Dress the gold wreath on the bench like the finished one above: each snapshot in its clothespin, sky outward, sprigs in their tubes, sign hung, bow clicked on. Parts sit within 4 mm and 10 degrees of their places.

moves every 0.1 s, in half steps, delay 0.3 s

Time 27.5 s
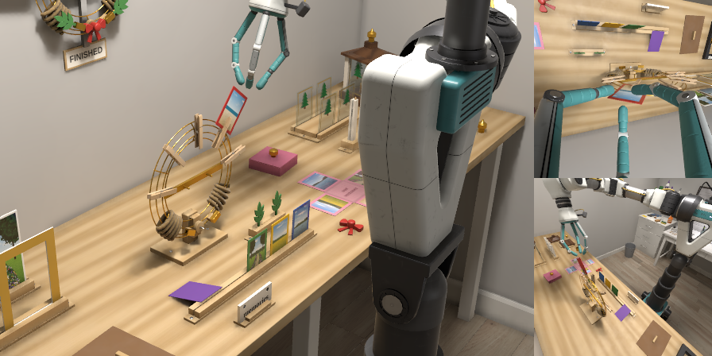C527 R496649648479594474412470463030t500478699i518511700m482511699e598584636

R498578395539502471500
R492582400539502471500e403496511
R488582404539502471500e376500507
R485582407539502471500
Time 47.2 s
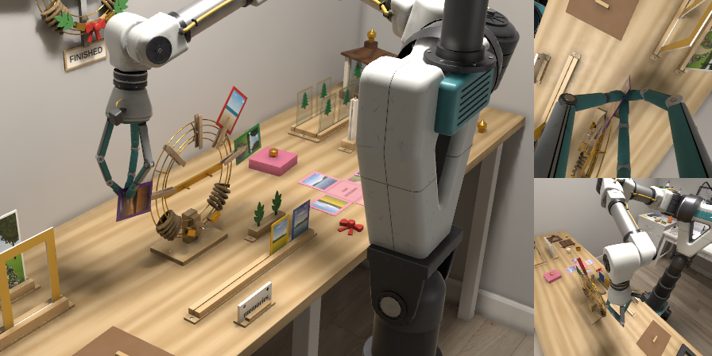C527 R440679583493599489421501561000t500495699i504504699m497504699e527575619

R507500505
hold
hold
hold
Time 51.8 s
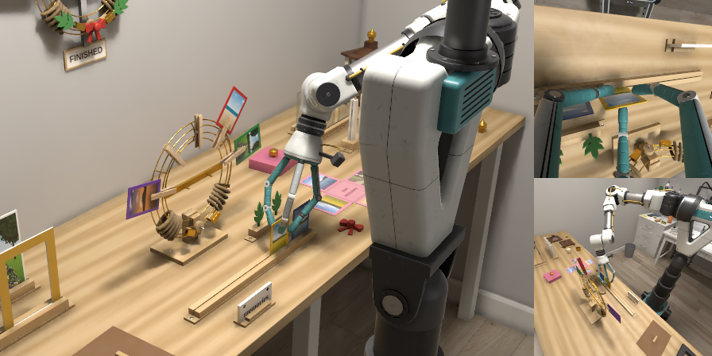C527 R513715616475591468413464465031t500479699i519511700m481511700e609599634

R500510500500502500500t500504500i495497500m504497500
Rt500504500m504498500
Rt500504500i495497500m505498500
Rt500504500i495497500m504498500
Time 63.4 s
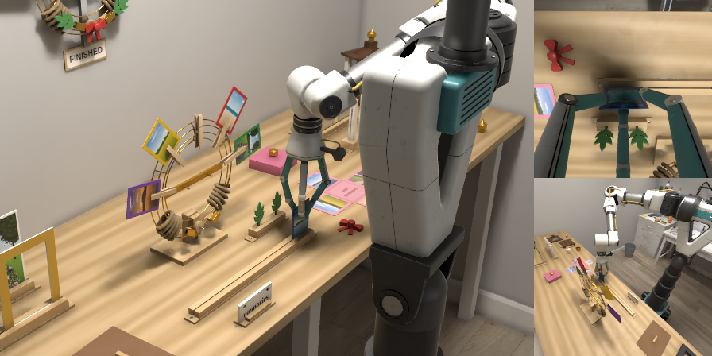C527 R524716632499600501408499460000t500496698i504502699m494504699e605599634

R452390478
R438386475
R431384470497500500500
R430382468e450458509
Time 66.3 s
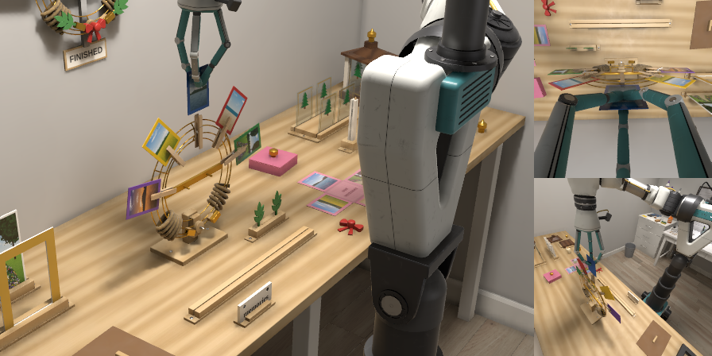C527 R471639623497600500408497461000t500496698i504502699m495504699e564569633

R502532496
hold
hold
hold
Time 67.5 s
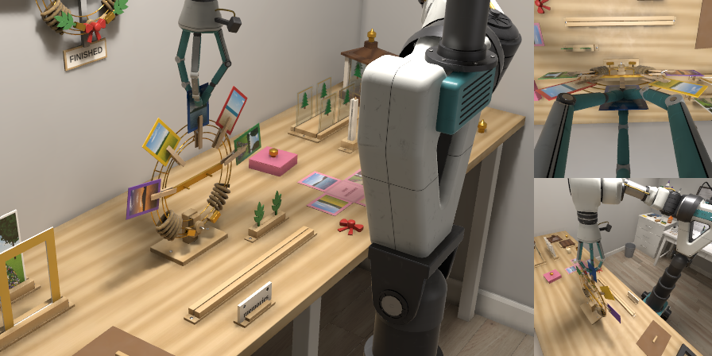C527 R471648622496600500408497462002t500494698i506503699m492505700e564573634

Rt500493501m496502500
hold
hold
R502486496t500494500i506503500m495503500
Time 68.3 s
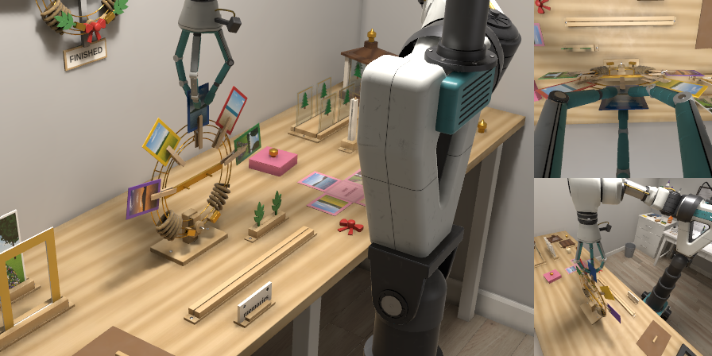C527 R471647623496600500408497461023t500482699i515509699m485509699e564573634

R537434494502514511500t500492500i507504500m493504500
R563474490502524520500
R580516488502532527500
R583548491502536530500
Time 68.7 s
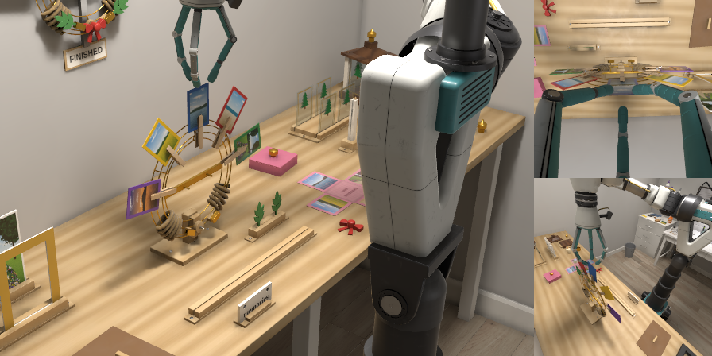C527 R471635622495600501407495463035t500476699i521512699m479512700e565568633

R575570495502538530500
R564586500502536530500
R553598506502536530500
R546608513502536530500
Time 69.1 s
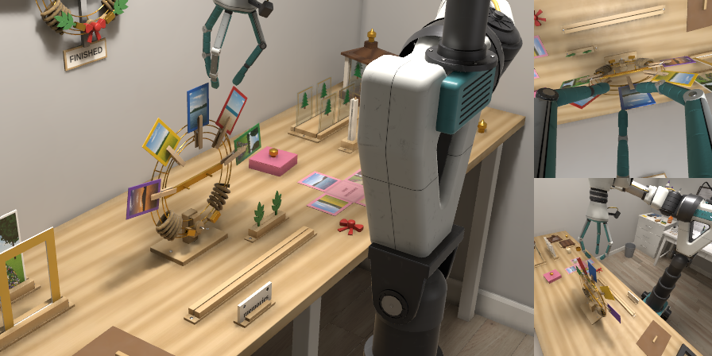C527 R483638622480598505404481480045t500471699i525515699m475514700e584572635

R543614516502536530500
R540616518502536530500
R539616517504536531500
R539616517504538531500
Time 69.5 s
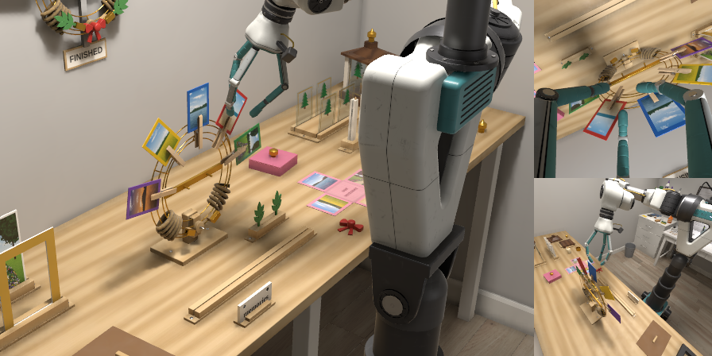C527 R491654624465593512406465500045t500471699i525515699m475514700e604585635

R539616517505538530500
R540616518505536530500
R538616520505536530500
R537616515504534531500
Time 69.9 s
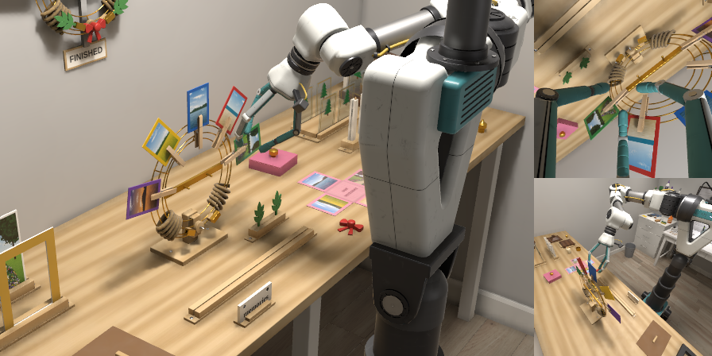C527 R497674629453586522416449520045t500471699i525515699m475514700e617595631

R534616515504534531500
R525610513504528526500
R512598511503520519500
R501580510502510511500
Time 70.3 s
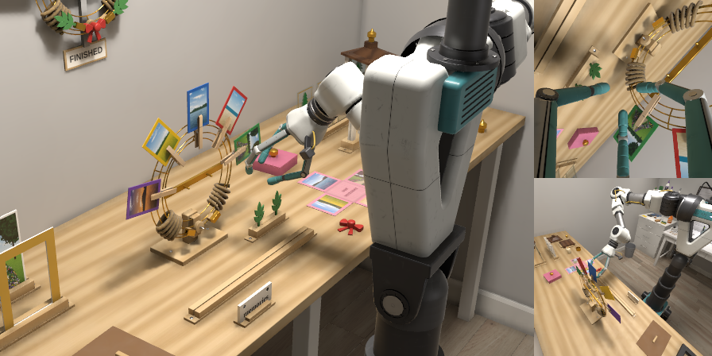C527 R503693633446576535432436535045t500471699i525515699m475514700e622601628

R494560508
R493538504500502503500
hold
R497504500
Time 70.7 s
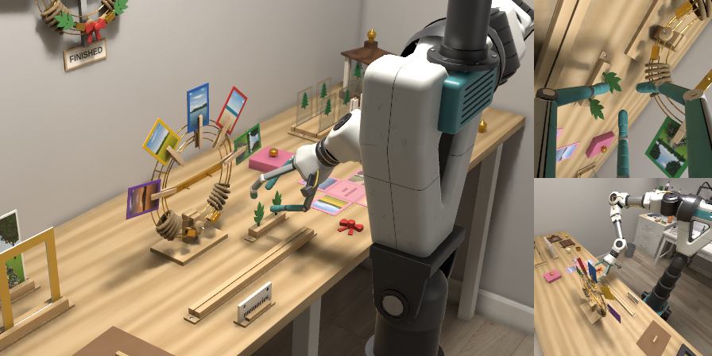C527 R505710636443570542443429541045t500471699i525515699m475514700e617607630

hold
hold
hold
R497506500501498502500
R498516501
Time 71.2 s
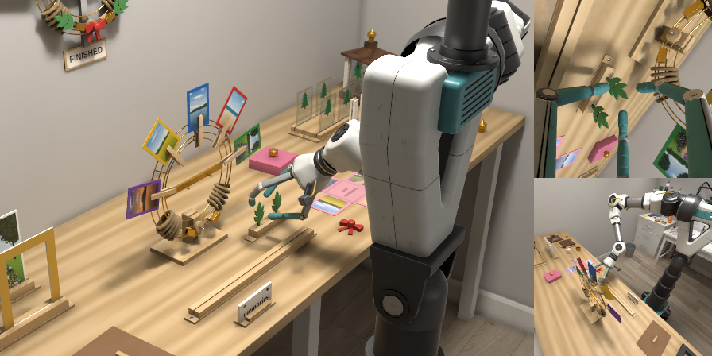C527 R504714637442570543444428542045t500471699i525515699m475514700e614610630

R498526501
R499528498501500502500
R500528497
R500524497
R500514497
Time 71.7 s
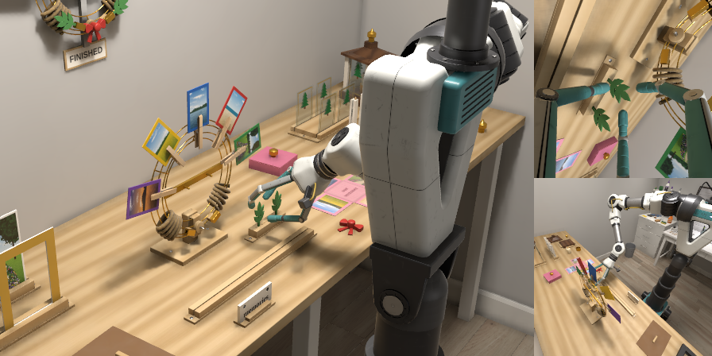C527 R504716638442569542444428541045t500471699i525515699m475514700e613611631

R500506497
hold
Rt500502500i498499500m502499500
Rt500505500i496498500m504497500
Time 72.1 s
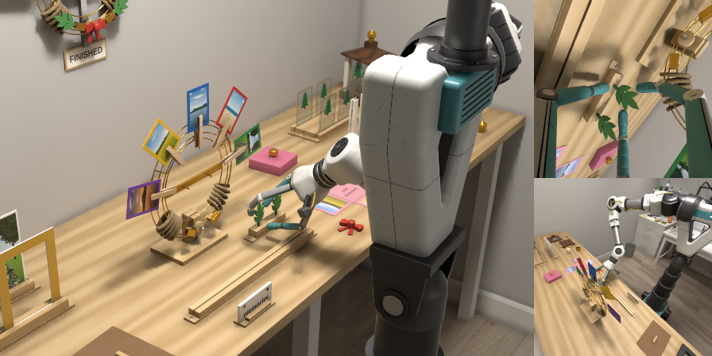C527 R503720638441569543444427540045t500471699i525515699m475514700e611613631

Rm504497500
Rt500505500i496498500m504498500
Rt500504500i497498500m504498500
Rt500502499i497498499m504498499
Rt500502499i496497499m505498498
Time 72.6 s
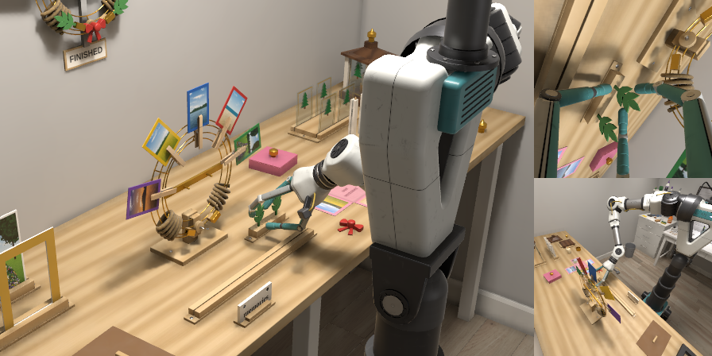C527 R503721638441569543444427540037t500475699i522513699m478512700e611613631

Rt500503499i494497498m506497498
Ri494497499
Ri494498499
hold
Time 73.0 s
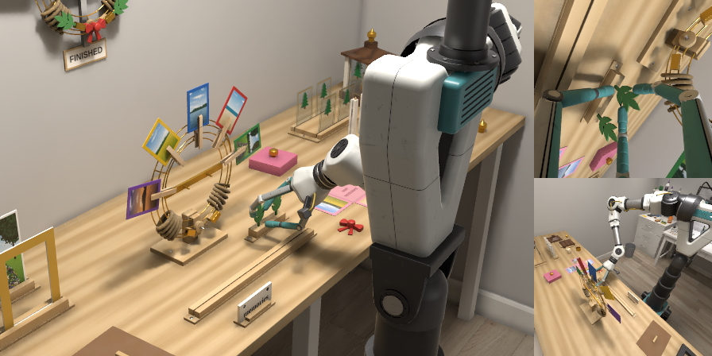C527 R503721638441569543444427540032t500479699i521511699m481510699e611613631

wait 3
R500480497
R500462497
R500444497
R499440493m506499499
R487448482507500496500
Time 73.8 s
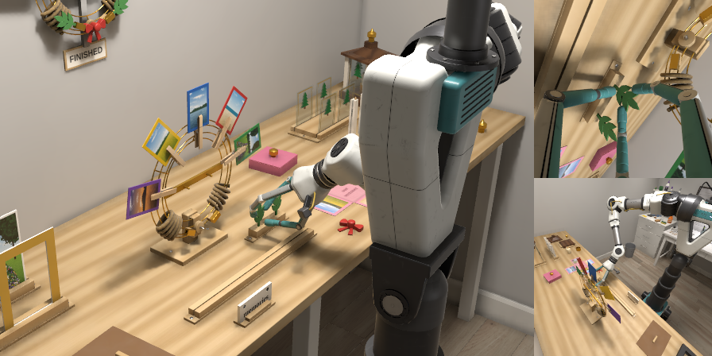C527 R504720638441569543444427540029t500481698i520510699m481509699e611613631

R471462467516500491500
R455478449525498483500e421530519
R443488435534498478500e381548522
R437494425537498475500e354560516
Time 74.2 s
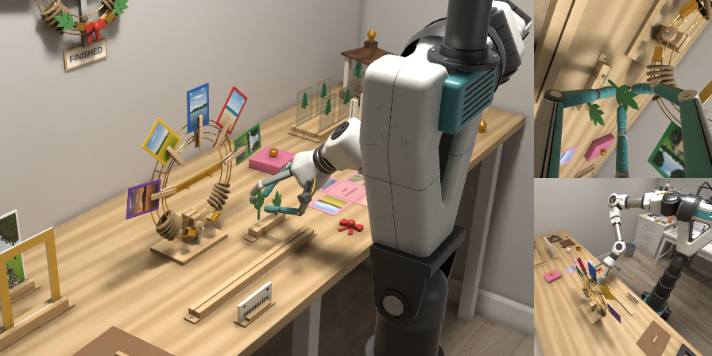C527 R503711637442569544444427539029t500481698i520510699m481509699e614610630

R436496421540500473500e338572504
R436496418540500473500e332574488
R436498418543500473500e329574472
R434498419541500474500e333570458
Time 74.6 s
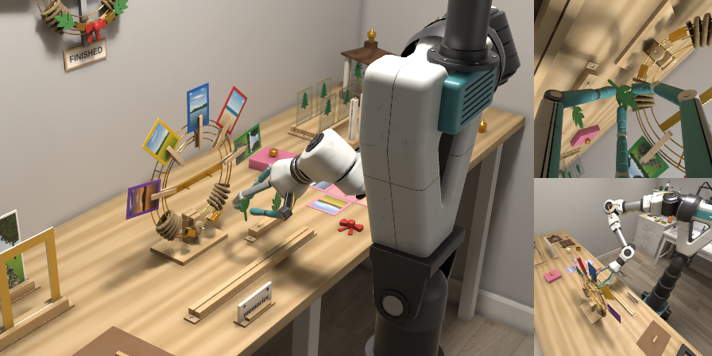C527 R494709627449566556435429525029t500481698i520510699m481509699e597617633

R434498419541500474500e338568443
R436498421540500473500e349562431
R437498422540500473500e359552424
R449498433534498478500e374524432
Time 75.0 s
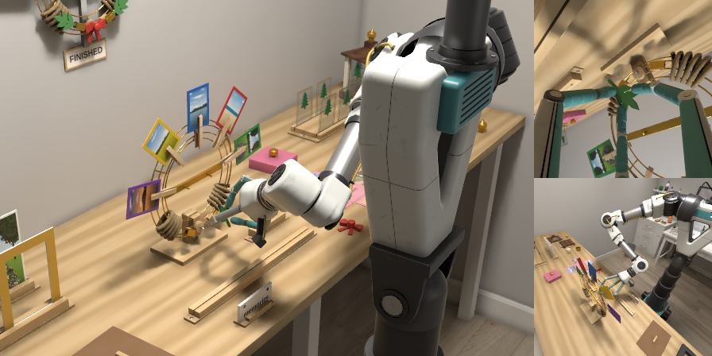C527 R483709615459558570424436508028t500481698i520510699m481509699e568630630

R457504436522498483500e359470440
R466502452518498487500e324396436
R472496468518500490500e334386432
R473492478521502487500e371418429
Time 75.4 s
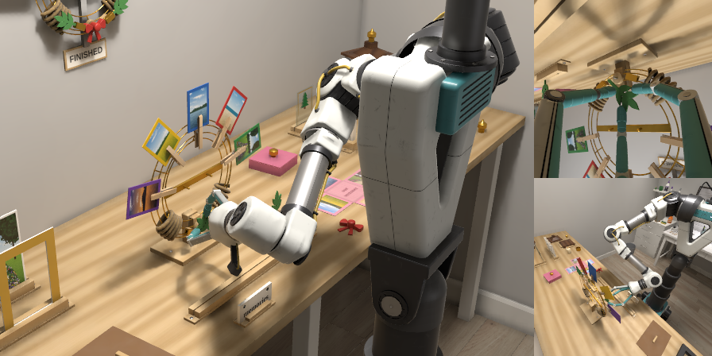C527 R474708603466547581415447495028t500481698i520510699m481509699e543639617

R469496468524502485500e398456414
R460500463525502483500e407472403
R453504477522500486500e429484416
R453506498516500488500
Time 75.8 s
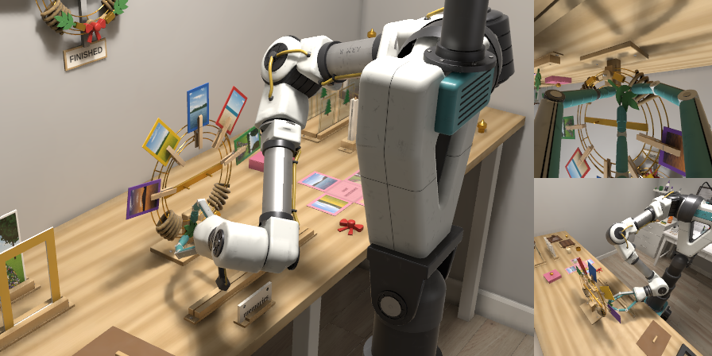C527 R469708598468540586412454489028t500481698i520510699m481509699e516625606

R465508518
R477506525
R489504518
hold
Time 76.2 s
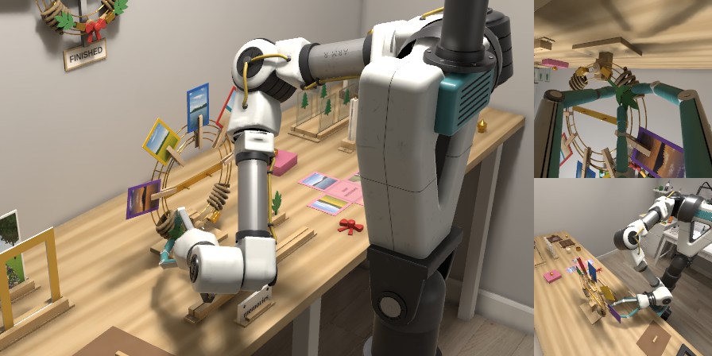C527 R461708595471531591409462483028t500481698i520510699m481509699e504621592

hold
hold
hold
hold
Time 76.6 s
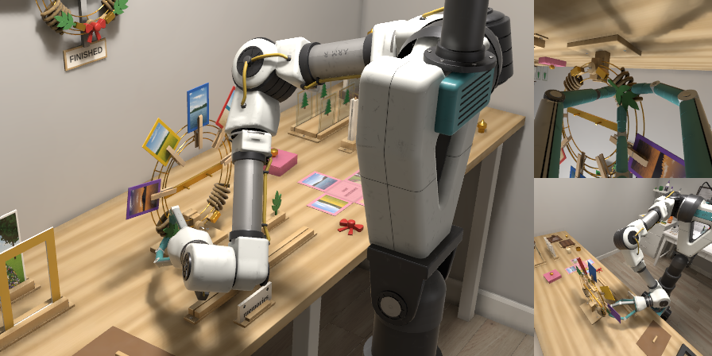C527 R459709598471531591409463483028t500481698i520510699m481509699e504621592

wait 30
R501502502502498499500
R504506505
R505506506
R504504507502500499500
R504502507502502499500
R501502507500504497500
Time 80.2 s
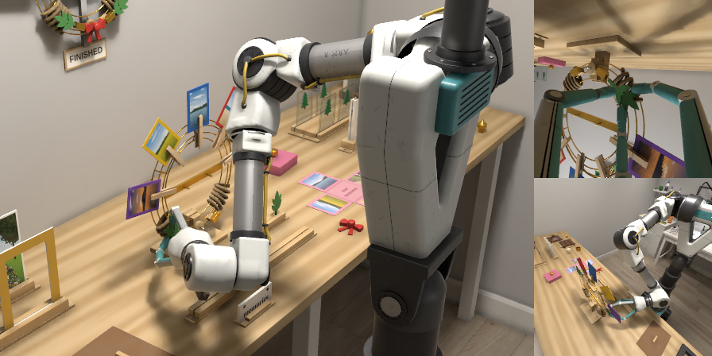C527 R459710599470531590408464482028t500481698i520510699m481509699e504621592

R501500504499504498500
hold
hold
hold
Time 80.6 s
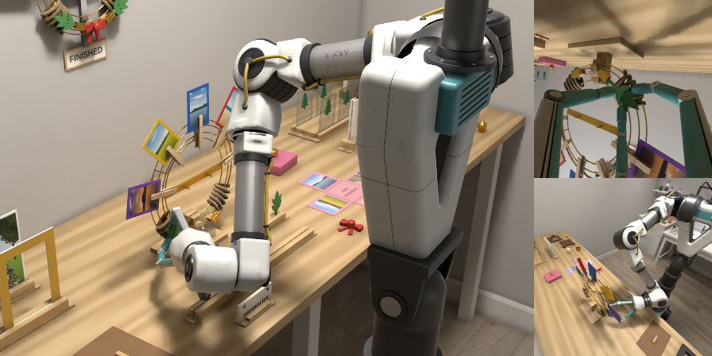C527 R460711600471531591408465483028t500481698i520510699m481509699e504622592

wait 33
R503500500503502500500
R503504503
R505506506503504500500
R504506510499506498500
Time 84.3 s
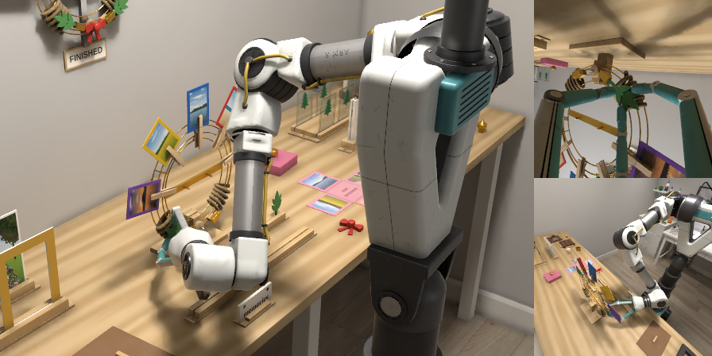C527 R460711601472531591408465484028t500481698i520510699m481509699e504622593

R505504512499508498500
R505504512
R504504507499504498500
R504502505
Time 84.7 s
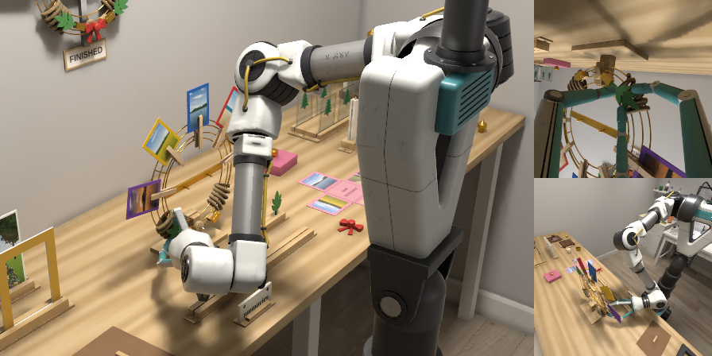C527 R461712602475531592407465486028t500481698i520510699m481509699e505623592

R503500500499502498500
hold
hold
hold
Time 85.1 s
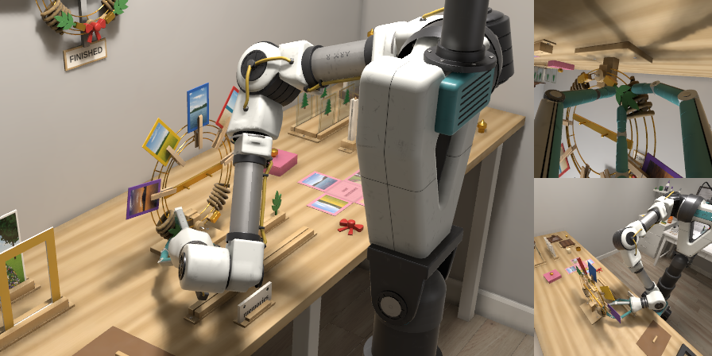C527 R462713604478532592407466489028t500481698i520510699m481509699e505623593

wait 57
R502498499
R504500499
R507500499t500498500i497500499m503500499
R507500499t500496501i499501500m500502500
R507500499t500490501i505505500m494505500
Rt500491501i506504500m493505500
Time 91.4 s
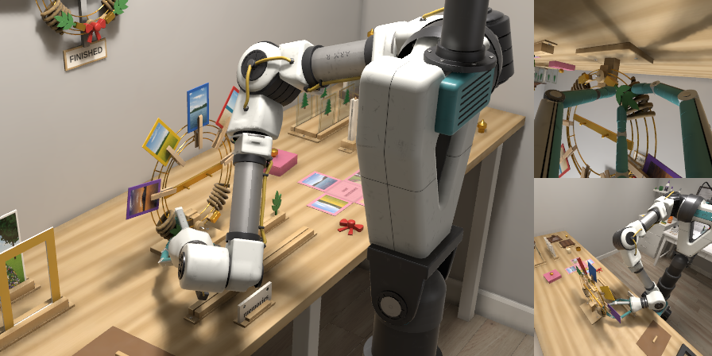C527 R462713604478532592406466490028t500481698i520510699m481509699e506623593

Ri505503500
Rm498501500
hold
R502498496
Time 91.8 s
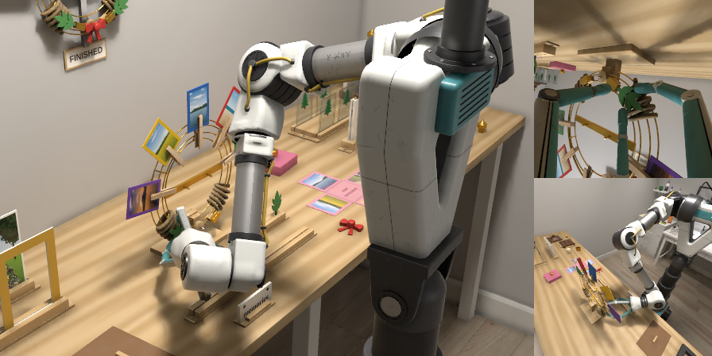C527 R463714604478532592406466489043t500472699i524514699m476513699e506624594

R515496487e497500497
R533496477
R557494474495500504500
R573492484489500509500
R578486516479500516500e549476571
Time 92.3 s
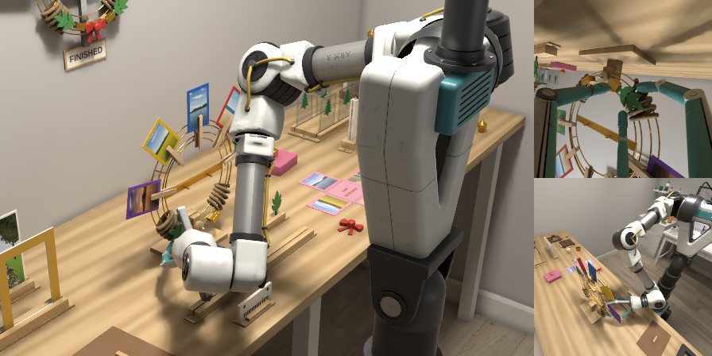C527 R464714604478532592406466490047t500471699i526515699m474515699e506624594

R576482548470500521500e574458600
R572480570464502526500e608454623
R573480577463502527500e642462631
R571478578461502529500e670466627
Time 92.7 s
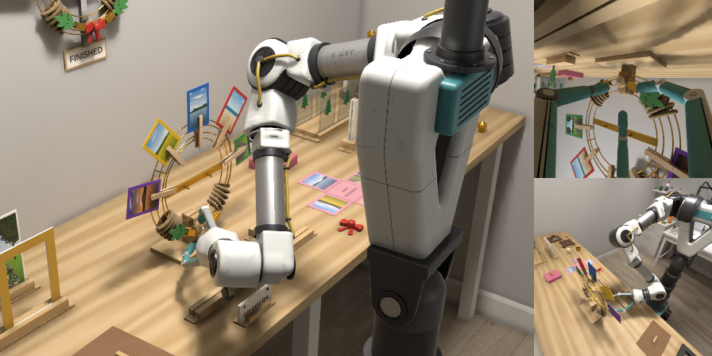C527 R475713603476538589409460492047t500471699i526515699m474515699e510624599

R571476578461500529500e694466615
R571478578461500529500e716462601
R571478578464500529500e732464579
R571478578464500529500e752466553
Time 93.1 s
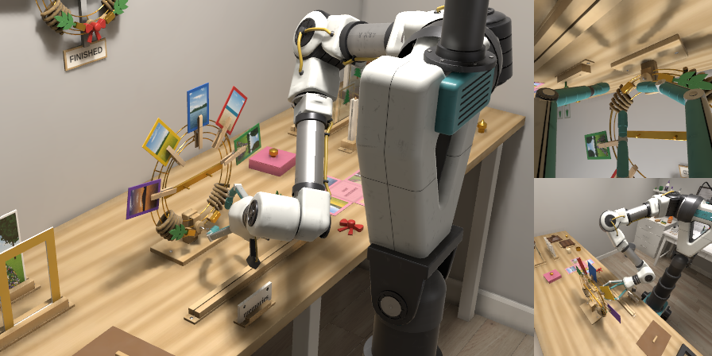C527 R487711615470553579416446504047t500471699i526515699m474515699e531616621

R571478578464498529500e765470523
R571478578463498530500e770472492
R573480580464498529500e753468467
R571480581464500529500e729468446
